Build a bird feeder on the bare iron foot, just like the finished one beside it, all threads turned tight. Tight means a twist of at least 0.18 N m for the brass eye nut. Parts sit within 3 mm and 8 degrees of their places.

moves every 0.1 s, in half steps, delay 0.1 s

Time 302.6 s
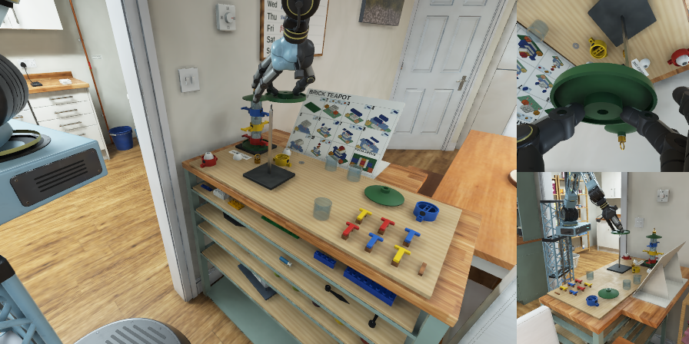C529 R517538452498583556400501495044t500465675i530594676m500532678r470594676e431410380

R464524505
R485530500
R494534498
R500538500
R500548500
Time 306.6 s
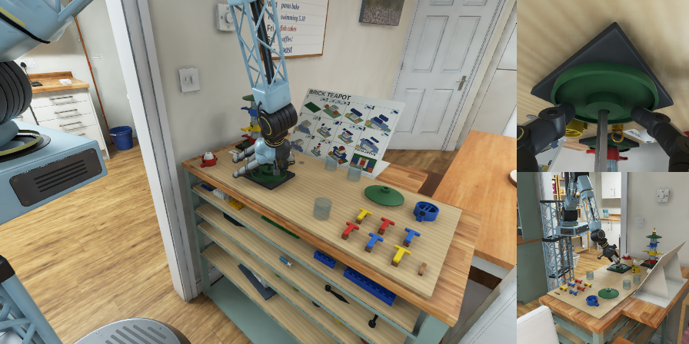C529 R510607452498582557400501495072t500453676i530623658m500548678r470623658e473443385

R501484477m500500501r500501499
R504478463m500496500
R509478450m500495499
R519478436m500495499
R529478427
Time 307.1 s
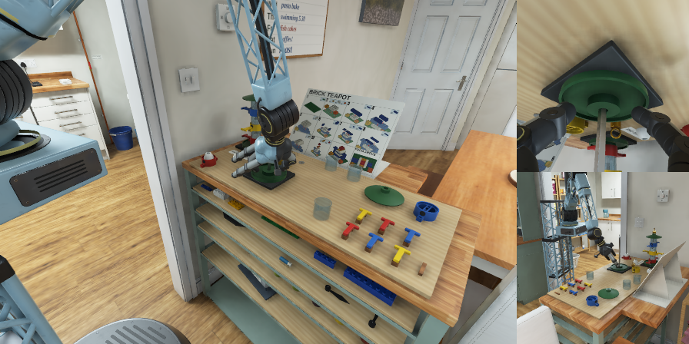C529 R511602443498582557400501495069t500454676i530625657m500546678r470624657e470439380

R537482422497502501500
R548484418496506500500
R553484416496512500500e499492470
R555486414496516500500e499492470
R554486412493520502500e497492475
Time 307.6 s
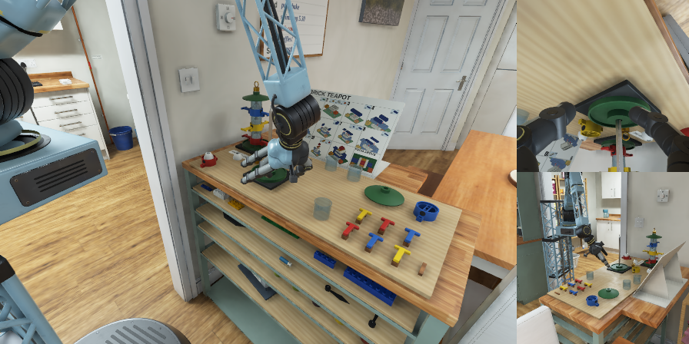C529 R523597422501584555400501501067t500454676i530625657m500544678r470624657e470436373

R554488414491524501500
R554486414491524501500
R554486414490526503500
R551486421488524502500
R544488433488522502500
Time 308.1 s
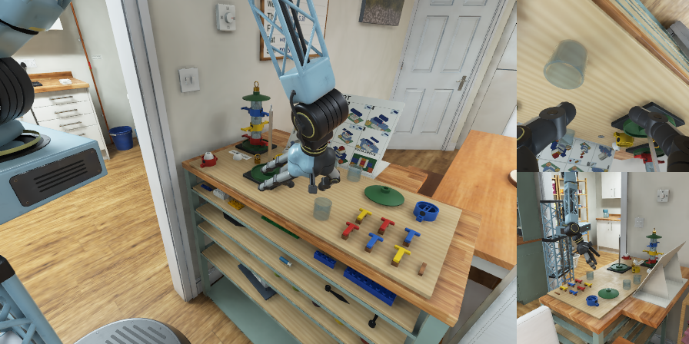C529 R535595402509587548402500519067t500454676i530625657m500544678r470624657e469435369

R534490447490518503500
R523494464493514502500
R514496480496508500500
hold
R501500498
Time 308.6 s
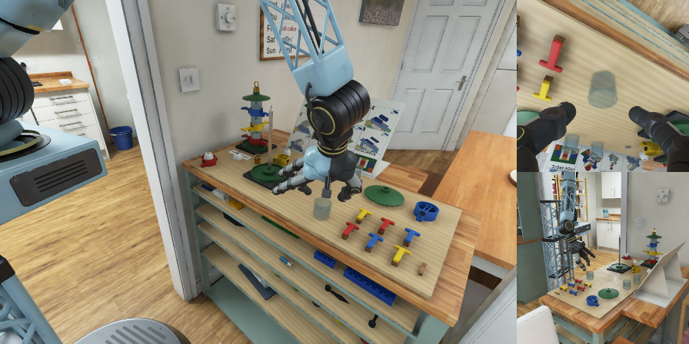C529 R544592389514590540406500533067t500454676i530625657m500544678r470624657e469435371

hold
hold
R499504504
R502510507
R504520512
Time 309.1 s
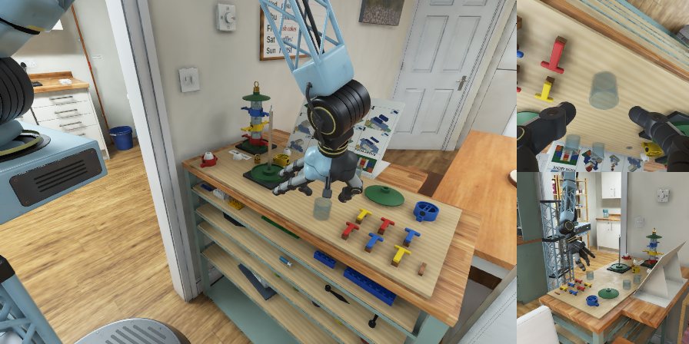C529 R544593390514590540406500533067t500454676i530625657m500544678r470624657e469435371

R506530517
R505536519
R505538519
R505536515
R504534510
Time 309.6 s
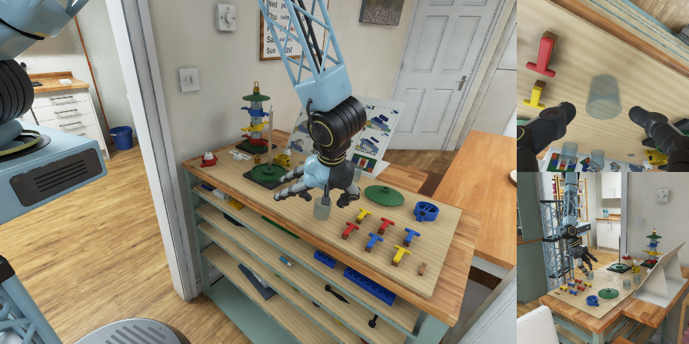C529 R545601394514591540406500533067t500454676i530625657m500544678r470624657e473440372

R502528505
R499522502
R498514499
R498508499
hold
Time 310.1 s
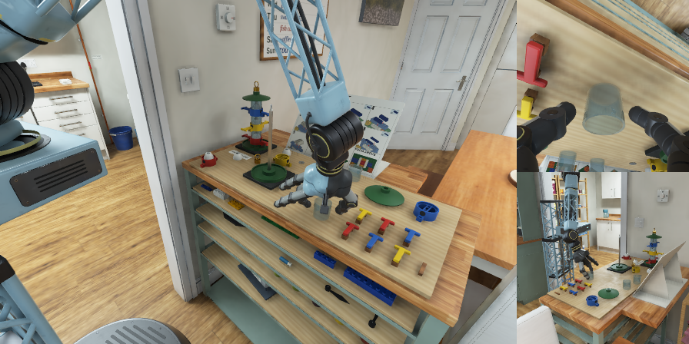C529 R545607395514590540406500533067t500454676i530625657m500544678r470624657e477445372

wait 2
Rt500503500m500497500
Rt500507500m500493500
R500500500t500510500m500490500
Rt500503500m500499500
Rt500507499i500497502m500490498r500498502
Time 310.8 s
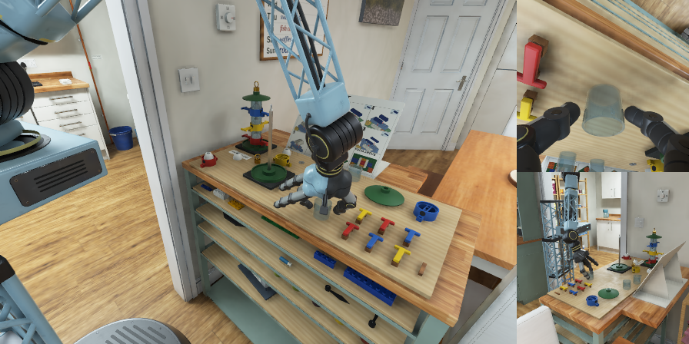C529 R545608395514590540406500533053t500460676i530625657m500537678r470624657e477445372

Rt500501500i500500501m500499500r500500499
Rt500504500m500496500
Rt500504499m500494499r500500499
Rt500515497i500495504m500478494r500499500
Rt500524493i500493506m500465487r500497502
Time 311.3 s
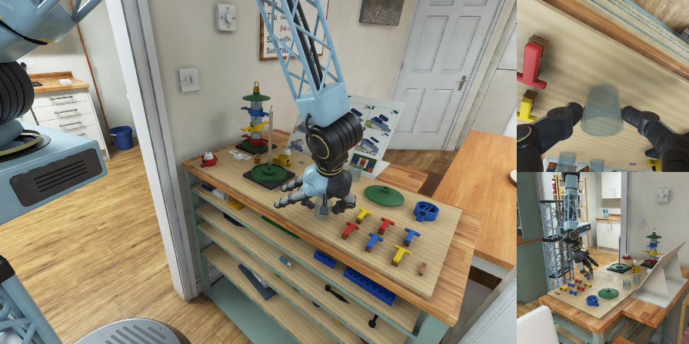C529 R546608395514590540406500533046t500463675i530624657m500533677r470620662e477445372

R500498500t500525492i500492506m500463485r500495504
R500494500i500492506m500465487r500495503
R497486501t500521494i500492506m500468489r500497502
R493476506500498500500t500519495i500492505m500471490r500498501
R481466514500494500500t500518495i500492505m500473491
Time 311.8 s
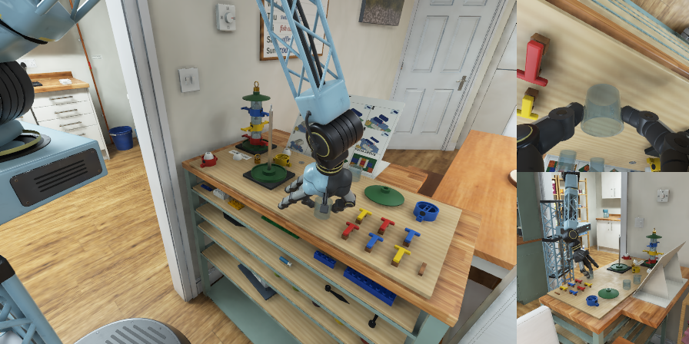C529 R545606395514590540406500533043t500465675i530612667m500532677r470607671e477444372

R465460529502488501500t500517496i500492505m500474492
R446460543503480499500t500516496i500492505m500475492r500504498
R432462557504476500500i500492504
R423464564504472500500t500515496i500492504m500476493
R418464566504470500500i500494503m500477493e461464506
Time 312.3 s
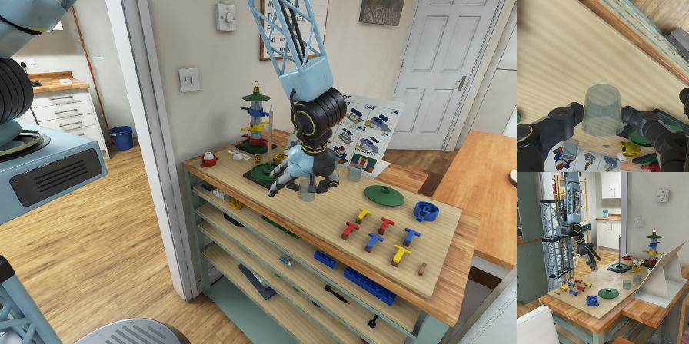C529 R531595407507589544401500516044t500465675i530598674m500532677r470607671e467434375

R417468568504472501500r500499500e460466508
R415472567504476501500r500498501e462470515
R414478571502478501500r500497502e463472524
R412482575500482500500r500495502e462474526
R412488575499484502500t500514497r500497502
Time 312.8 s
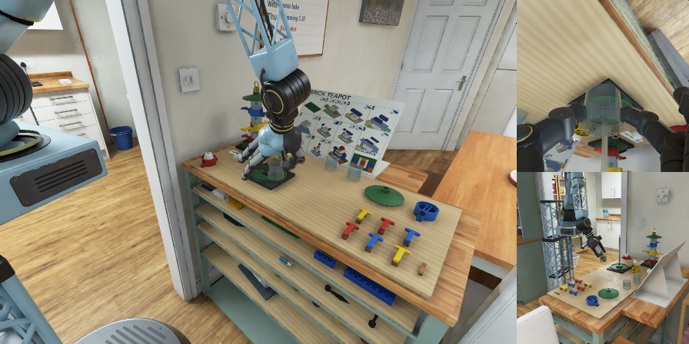C529 R511589423499589547400501496044t500465675i530595676m500532677r470605672e458427378

R413490573499486502500
R414490576499486502500r500497501
R412490575497488501500m500478494r500499500
R412490575497488501500
R413490573500486500500m500479494r500497501
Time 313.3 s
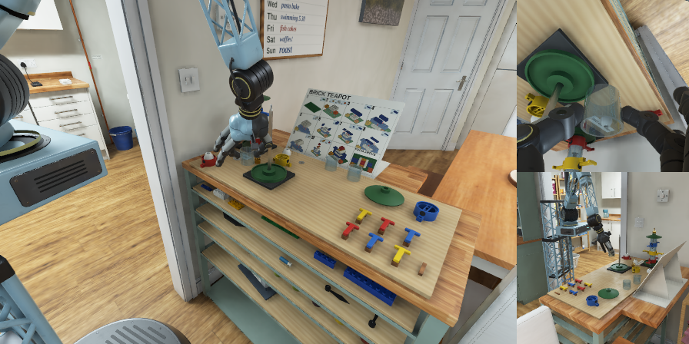C529 R488586442493589545401500485044t500465675i530595676m500532678r470601674e448421386

R415492574500484500500t500513497
R416496576498482499500t500512497m500480494r500496502
R419500580497478501500m500481495r500496502
R423506581497474501500e484508545
R430512580500470500500e489514549
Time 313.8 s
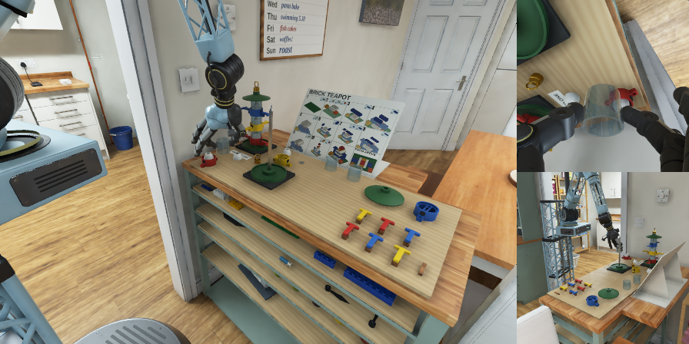C529 R466585462486590541405500469044t500465675i530595676m500532678r470596676e439419396

R434516579500468500500e491520556
R442518570498472499500e491522555
R456520556498478499500t500511498
R472520534500486500500m500482495
R486516518500492500500
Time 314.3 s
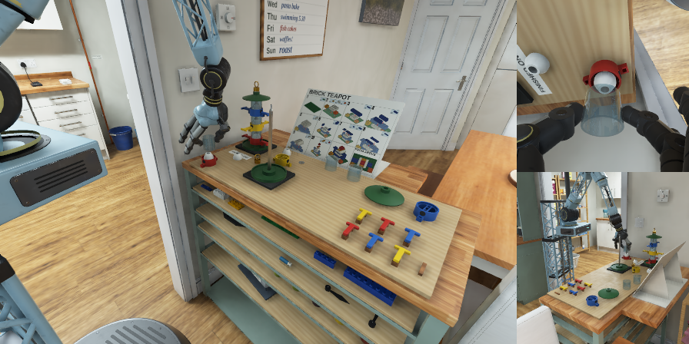C529 R450591479477591535416500446044t500465676i530595676m500532678r470595676e437425411

R496510505
R500504500
Rt500510497m500484495
R500500500m500484496
hold
hold
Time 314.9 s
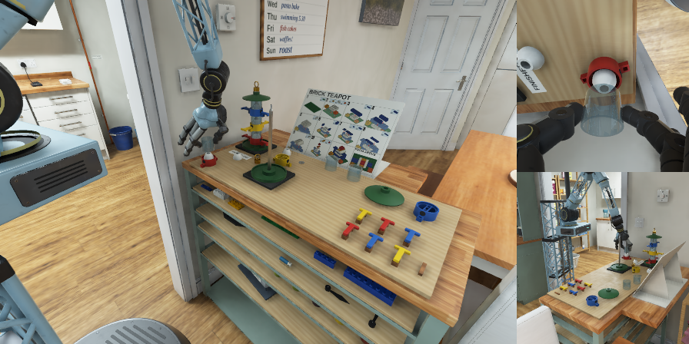C529 R450592480477591535416500445044t500465675i530595676m500532678r470595676e438426412

Rt500511497m500482495
R500502500502500501500
R501508498504500501500
R501516496507500503500
R501524496509500506500
R500528496510500508500m500481495
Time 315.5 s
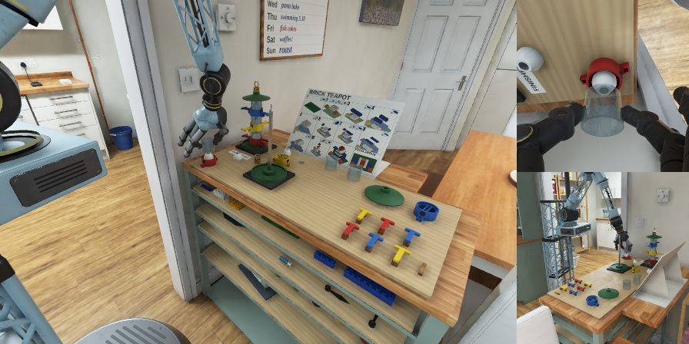C529 R450594480476590537416500445044t500465675i530595676m500532678r470595676e442427410

R500526496509500506500
R501520496507500505500
R501514496
R501510498
R501508498
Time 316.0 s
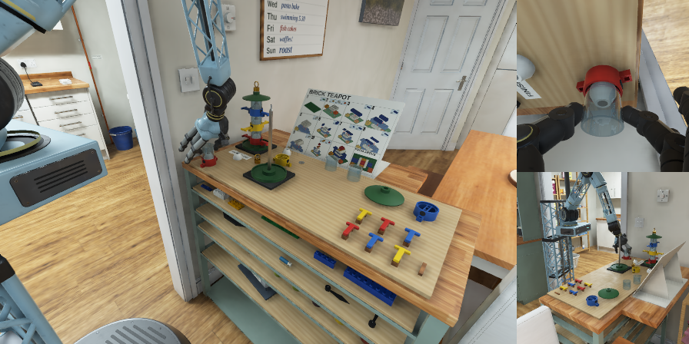C529 R450600479472586543416500445044t500465675i530595676m500532678r470595676e454434406

R500504500499500497500
R499504502495500496500
R497504503491500494500
R496504505490500494500
R497504503491500494500
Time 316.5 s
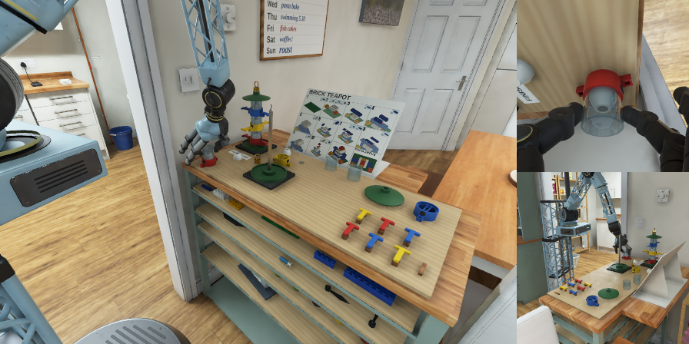C529 R450601479474588540416500445044t500465675i530595676m500532678r470595676e451434409

R499502504493500495500
hold
hold
hold
Rt500509498m500486496
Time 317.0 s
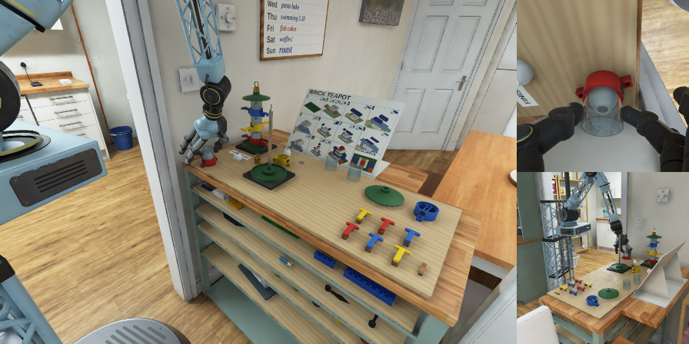C529 R450602480476590536416500445044t500465675i530595676m500532678r470595676e446433414

Rt500503499m500495499
Rt500499500m500501500
hold
Rt500499500
Rt500499500m500501500
Rt500497500m500503500
Rt500493500i500510495m500508500r500510495
Rt500490500i500519490m500510500r500517491
Rt500489500i500522486m500510500r500521487
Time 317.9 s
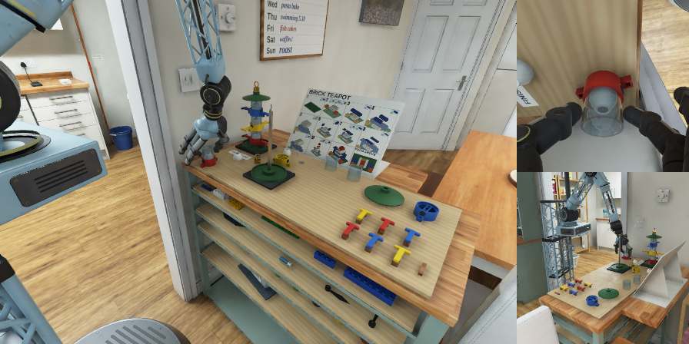C529 R450602480476590536416500445057t500459675i530600674m500539678r470600674e446433414

Rt500493500m500507500r500518487
Ri500510492r500512491
Ri500511491r500508493
Rr500504496
Ri500505496
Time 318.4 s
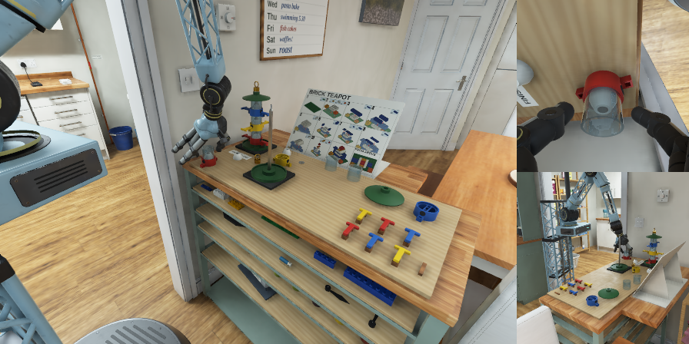C529 R450602480476590536416500445073t500451675i530622660m500547678r470622659e446433414

R500498500r500503497
R500494500r500503497
R500484500i500501499r500503497
R500474500i500502498r500503497
R500468500500494500500r500503497
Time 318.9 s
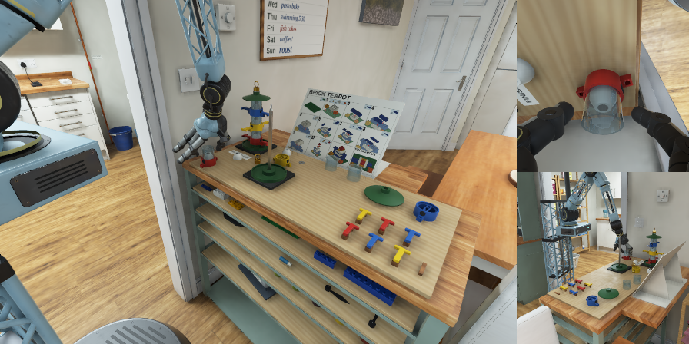C529 R450599480477590536416500445073t500451675i530623659m500547678r470618663e444430413

R502466501500486500500
R507474503501472503500i500503497
R509484504505458504500
R514496503504446506500r500506495
R515502506504440506500
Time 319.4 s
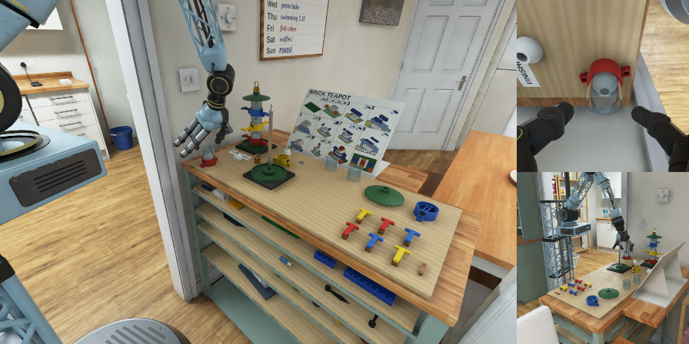C529 R451593480467589531431500427073t500451675i530622659m500547678r470616665e442430415

R512506507503436508500
R512508507505434509500r500505496e536548527
R514508508503434510500r500505496e535550531
R514506508501436509500r500505496
R510506508501440509500r500504496
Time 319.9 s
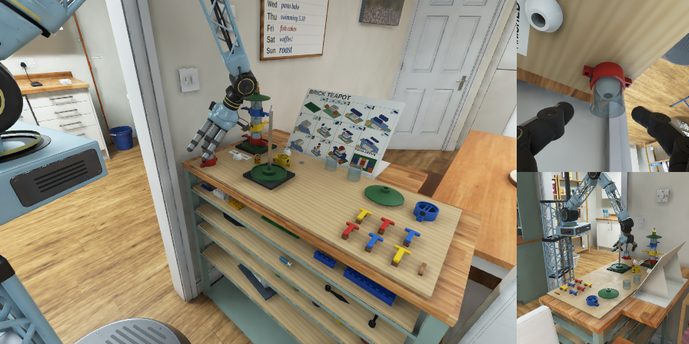C529 R454594481449586509483500402073t500451675i530622659m500547678r470622660e449442423

R508506507500448506500
R507504505500464504500r500503497
R503502503499478504500
R500500500499490502500
R500500500500496500500r500504496
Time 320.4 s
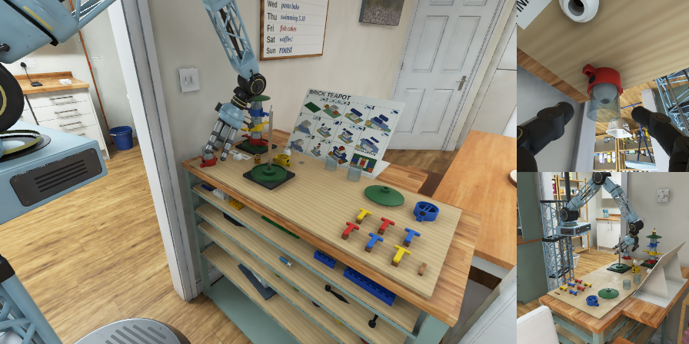C529 R456595482445583490518500402073t500451675i530622659m500547678r470622659e451449429

hold
hold
R496506500r500503497
R490514498
R482526497r500503497
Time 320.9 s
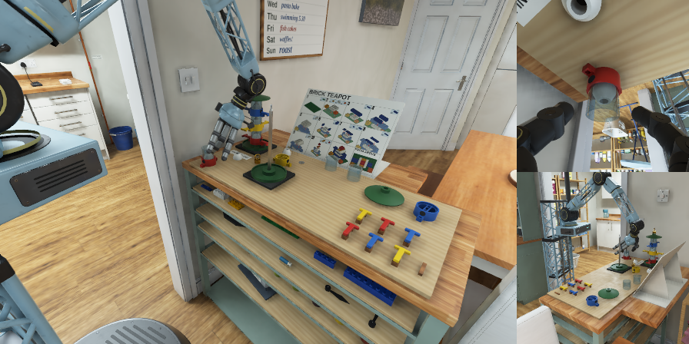C529 R455596482445583490519500402073t500451675i530622659m500547678r470622660e451449429

R477534497
R478540496
R484540496r500503497
R490536498
R496528500
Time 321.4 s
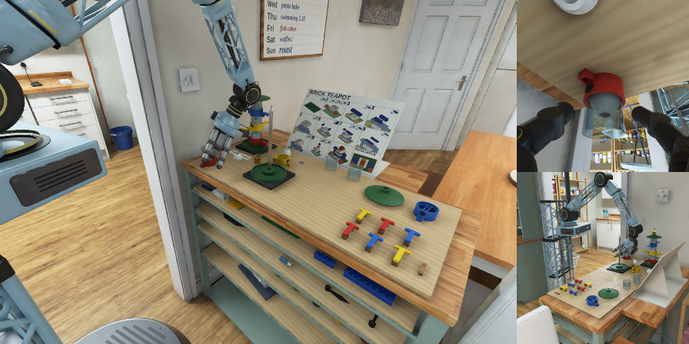C529 R451605481445583490518500402073t500451675i530622659m500547678r470620661e452454433

R500518500r500503497
R501512498
Rr500503497
R500502500r500503497
Rr500506494
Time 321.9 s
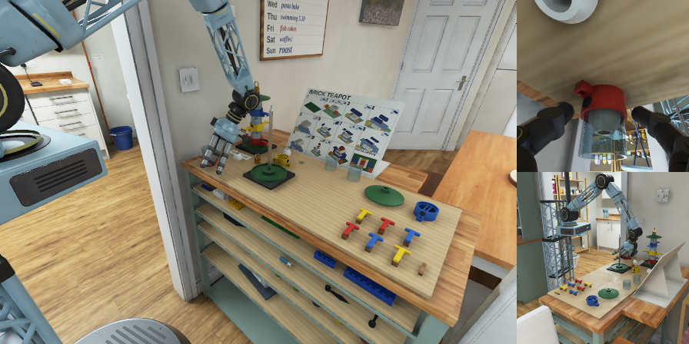C529 R450609481445583490518500402073t500451675i530622659m500547678r470618663e453456434

hold
Rt500502500i500502498m500498500r500507494
Rt500505500m500495500
Rt500509500m500491500
Rt500511500i500503497m500489500
Rt500502500m500496500
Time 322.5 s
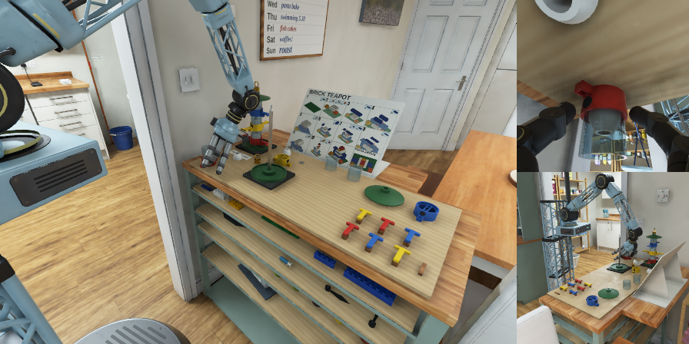C529 R450609481445583490518500402065t500455676i530621660m500543678r470623658e453456434

Rt500510499i500501499m500484497r500498501
Rt500518495i500498502m500471491r500495504
Rt500527492i500494504m500462486r500492507
Ri500493506r500493505
R500496500t500528492i500492506m500461486r500494504
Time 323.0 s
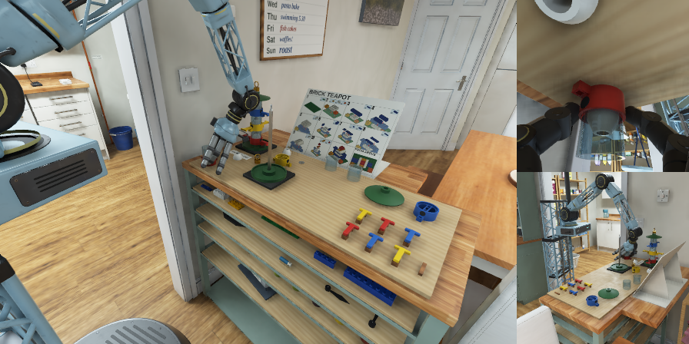C529 R450609481445583490518500402051t500461675i530618663m500535677r470616664e453456434

R500490500i500492505r500495503
R503476499500504500500i500493505r500492505
R507464494500510500500i500495503r500492505e500472474
R516446487500520500500i500495503r500492505
R525430480499534502500i500498501
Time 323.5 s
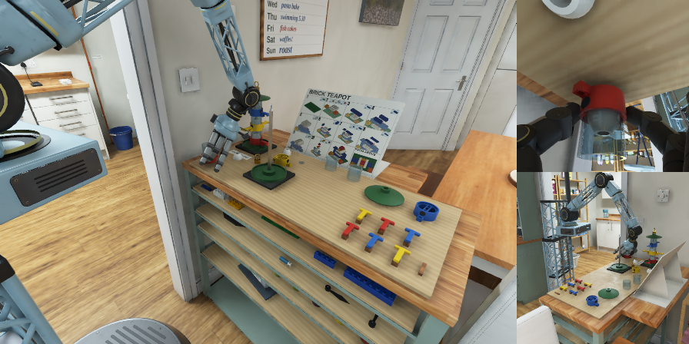C529 R451605481445583491515500401051t500462675i530607671m500536677r470606671e452452431

R536416474501548503500i500497501
R544408466501558503500
R549406463500564500500i500496502r500499500
R550406462500566500500i500495502m500461486
R549408463500564500500
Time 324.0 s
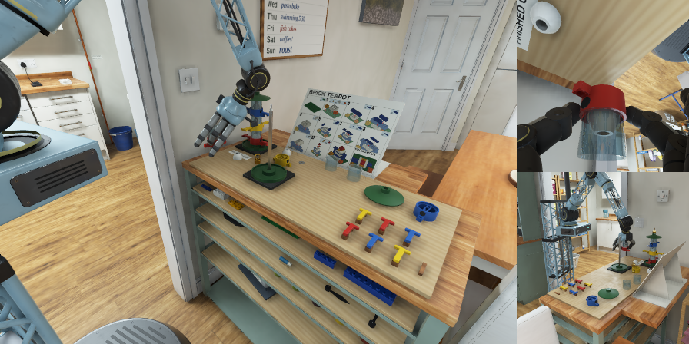C529 R460584475446583516472500404051t500462675i530601673m500536677r470600674e449434413

R555408464500564500500t500526492i500496502r500497501
R560410463500564500500i500497501
R562412464498564499500r500496501e446440429
R562414462498564499500e440446435
R562414462498564499500
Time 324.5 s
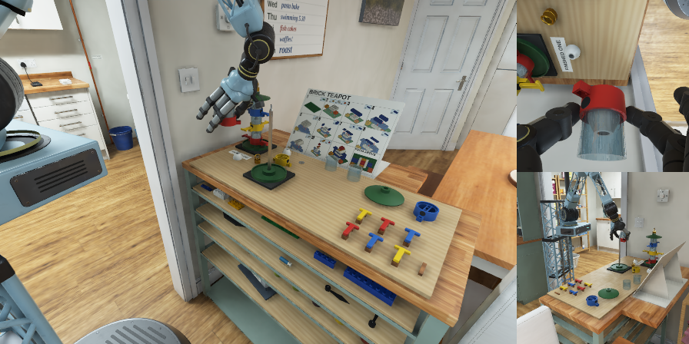C529 R477558465467583544420500440051t500462675i530595676m500536677r470596676e433413390

R563416467496562499500
R563418467496560499500
R573430469498552499500
R579442469501542498500
R581460474503528499500
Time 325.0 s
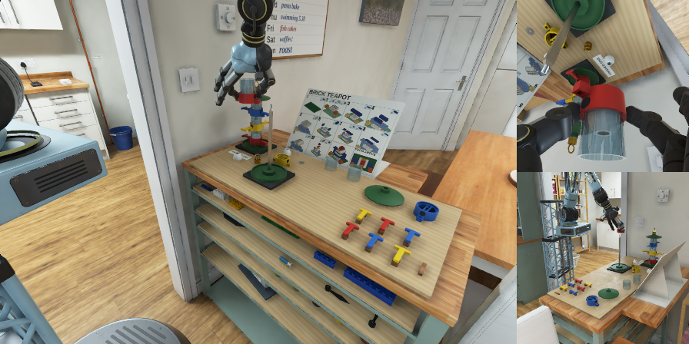C529 R495538456493584553401499488051t500462675i530595676m500536677r470595676e419405381

R575476478504516500500
R558490484504508500500
R536494491
R517496496
R505498498
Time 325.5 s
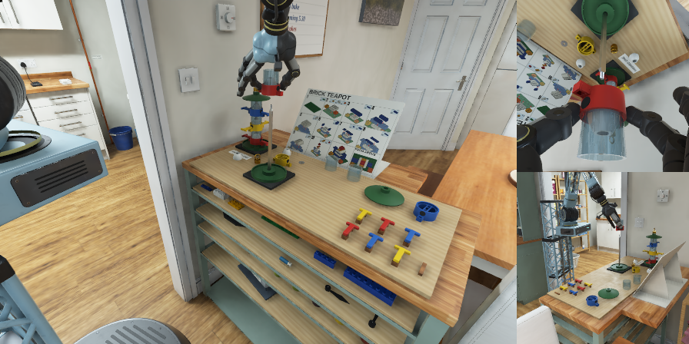C529 R510533452499583556400500499051t500462675i530595676m500536677r470595676e423407381

hold
hold
hold
R497508501500502500500
R497518501
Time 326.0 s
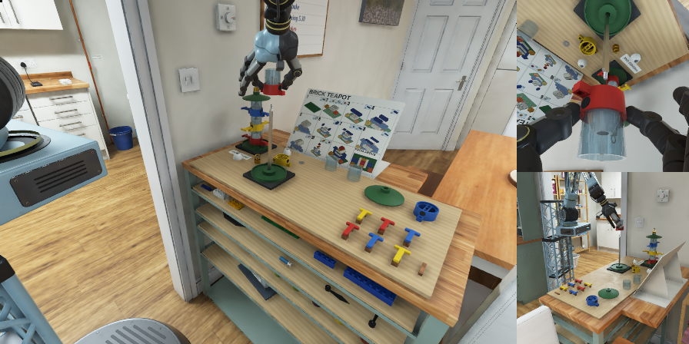C529 R510534452500583556400500499051t500462675i530595676m500536677r470595676e424407381

R497530501500502500500
R498538499501502498500
R496540499
R498534499500502500500
R498528499
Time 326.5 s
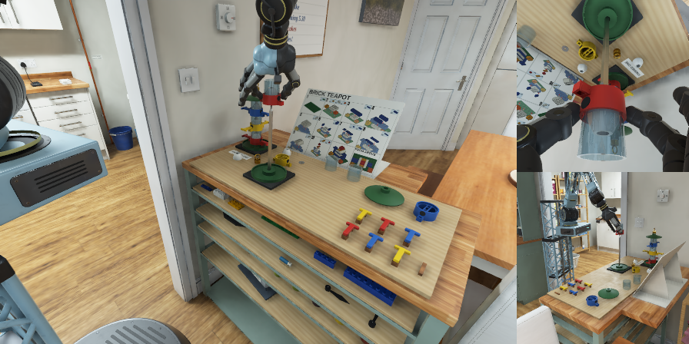C529 R510542452501583556400501501051t500462675i530595676m500536677r470595676e427408382

R500522500
R500516500
R500512500
R500510500
R500506500
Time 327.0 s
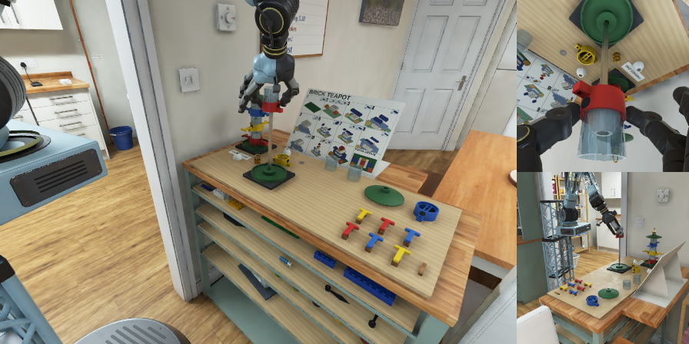C529 R510547452501583556400500501051t500462675i530595676m500536677r470595676e430410384

hold
hold
R498504499
R501512498
R501520498
R500524500
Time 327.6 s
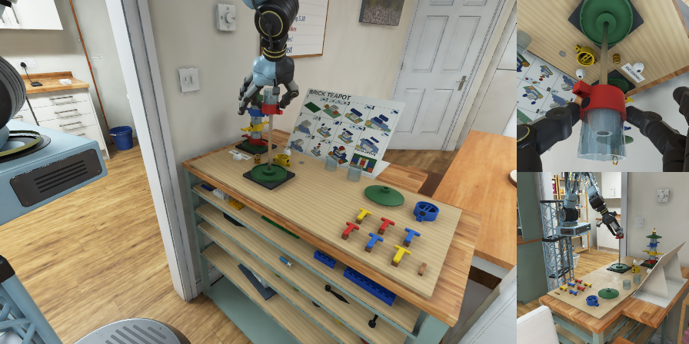C529 R510548452501583556400500501051t500462675i530595676m500536677r470595676e431411384

R500532500
R498542499
R498560499e542522504
R500576500
R500588500
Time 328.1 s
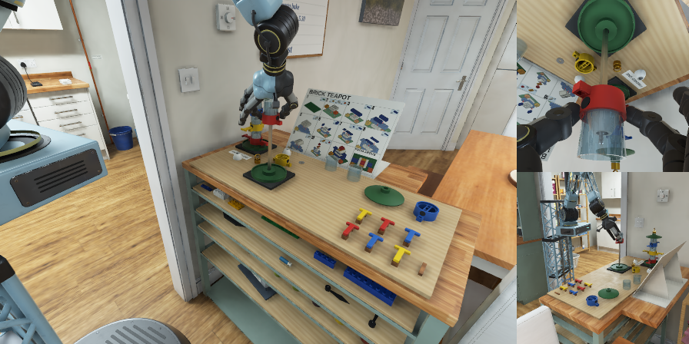C529 R510558452501583556400500501051t500462675i530595676m500536677r470595676e437414386

R500592500
R498590499503500499500
R499590497
R499588497
R498586499
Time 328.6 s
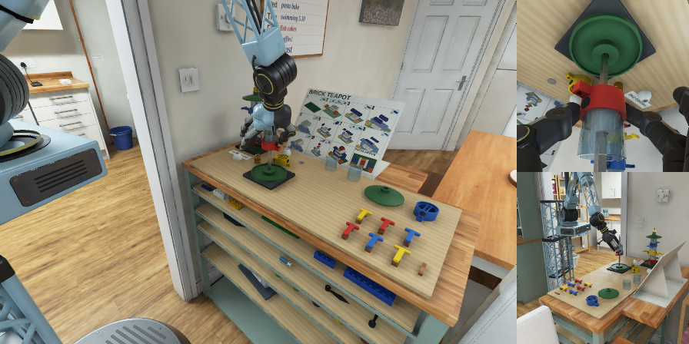C529 R510584452501582557400500501051t500462675i530595676m500536677r470595676e457429388

R498572499
R498558499503500499500
R499540497
R501526498502500501500
R498514499502500501500
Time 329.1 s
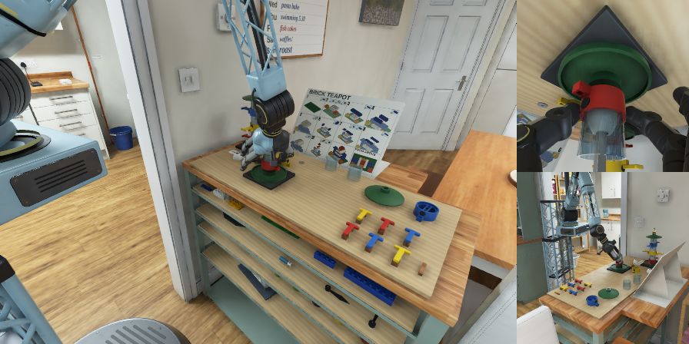C529 R510599452501581558400501501051t500462675i530595676m500536677r470595676e466437388

R498508499504500500500
R498504499507500498500
R500502500506500500500
R500502500
R500504500
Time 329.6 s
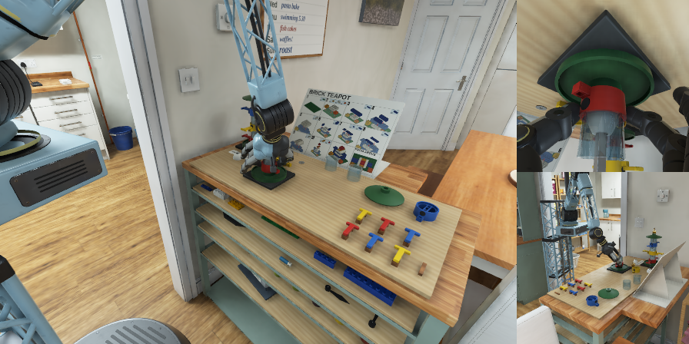C529 R510601452501579561400500501051t500462675i530595676m500536677r470595676e470440386

R500506500496500500500
R499506502492500499500
R499502502490500498500
R499500502492500499500
hold
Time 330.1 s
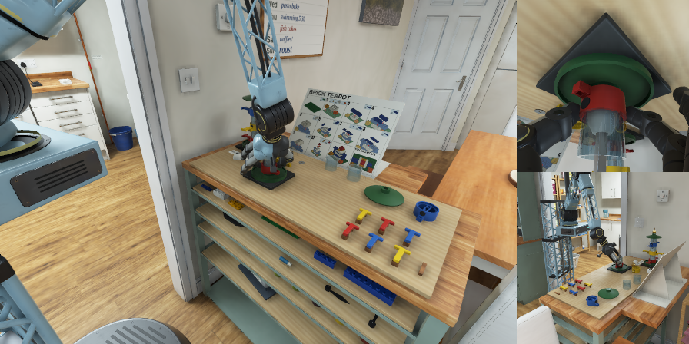C529 R510603452501582557400501501051t500462675i530595676m500536677r470595676e468440390

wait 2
R500502500t500514497m500479495
Rt500501500m500499500
Rt500499500m500501500
hold
Rt500499500
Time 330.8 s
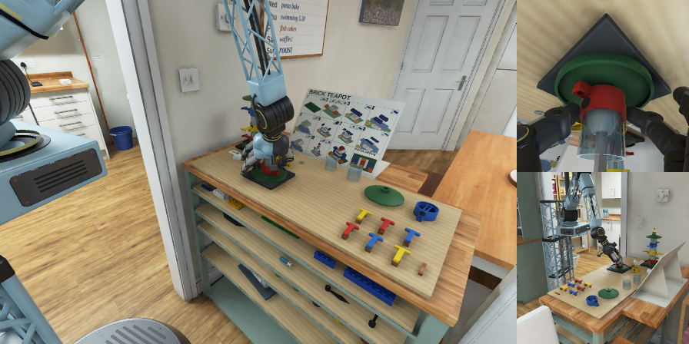C529 R510603452501583556400501501055t500460675i530595676m500538678r470595676e468440390

Ri500502499m500501500r500502499
Rt500495500i500504498m500504500r500504498
Rt500493500i500515492m500507500r500516492
Ri500517491r500520489
Rt500497500i500516490m500503500r500516490
Ri500514490r500514490
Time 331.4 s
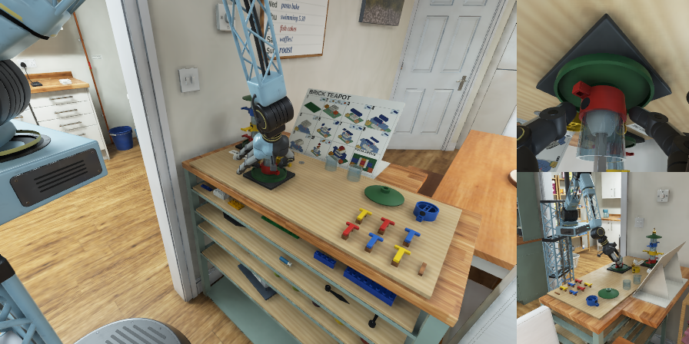C529 R510603452501583556400501501068t500453675i530612667m500544678r470614666e468440390

Ri500512491r500510492
R499498497i500509493
R498494493r500502498
R500488485r500503497
R500484474
